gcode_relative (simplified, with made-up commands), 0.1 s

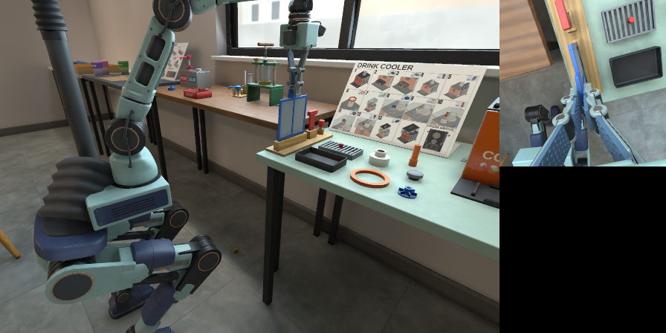R 499 -209 916, 1 0 -100, 14 -99 0, 5. Base. Camera -102 -807 1036, 53 74 -42, 81 -58 0

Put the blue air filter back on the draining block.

G91 G1 X0.0 Y-0.1 Z-1.1 A0.0 B0.0 C0.0 S0.4
